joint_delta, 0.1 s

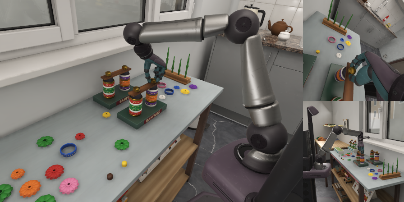R joints -6 33 36 74 -47 103 131, 523 141 160, 1 1 -100, 0 -100 -1, 22, tips 13 29 124, 24 65 124, 5 65 124, -10 42 56, -22 42 51. Torso joints 467. Base. Camera -120 596 536, 69 -49 -53, -54 -84 8

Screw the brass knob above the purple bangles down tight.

R489518490470513534535506t501496500i500504500m500504500r500499500l500500500 B500500500
